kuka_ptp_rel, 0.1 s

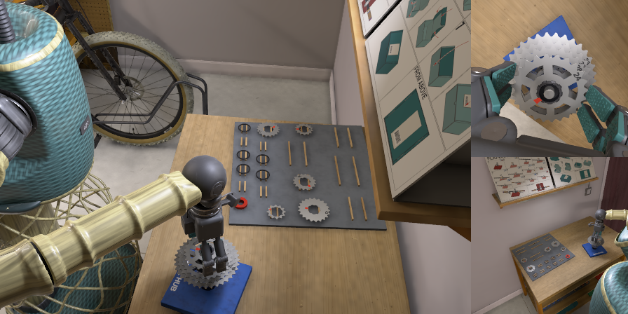R joints 121 67 63 120 102 86 -159, 611 -342 150, -1 1 -100, 49 -87 -1, 98. Torso joints 611. Camera 766 -997 1044, -10 73 -67, 99 15 1

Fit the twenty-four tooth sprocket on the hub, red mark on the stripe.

PTP_REL {A1 -0.28, A2 0.00, A3 -0.21, A4 0.15, A5 -0.35, A6 -0.39, A7 0.13}
GRIP(88.5)
